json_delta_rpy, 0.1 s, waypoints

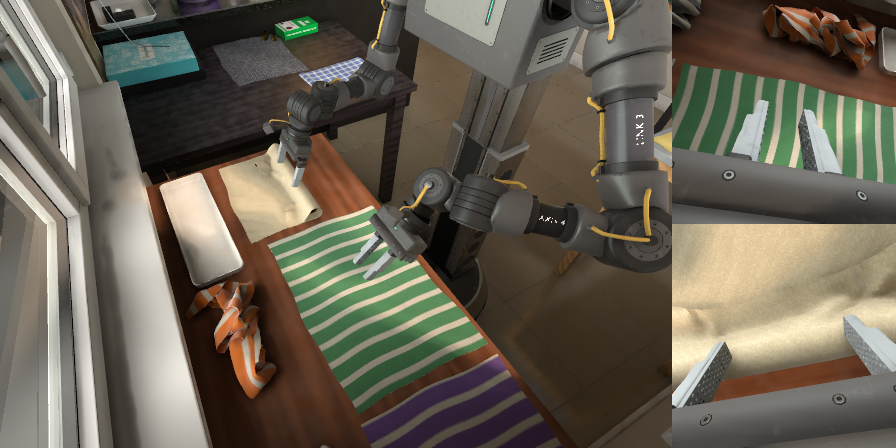R 482 -214 858, 34 -3 -94, -7 -100 0, 110. L 522 260 978, 71 -4 -71, -5 -100 0, 31. Camera 783 602 1606, -32 -57 -76, -86 51 -1

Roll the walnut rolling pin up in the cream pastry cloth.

{"right": {"position": {"x": -2.7, "y": -0.7, "z": -2.0}, "rotation": {"roll": 0.2, "pitch": 0.3, "yaw": -0.4}}, "left": {"position": {"x": 0.7, "y": -0.2, "z": 0.2}, "rotation": {"roll": 0.1, "pitch": 0.9, "yaw": -0.1}, "grip": 0.27}}
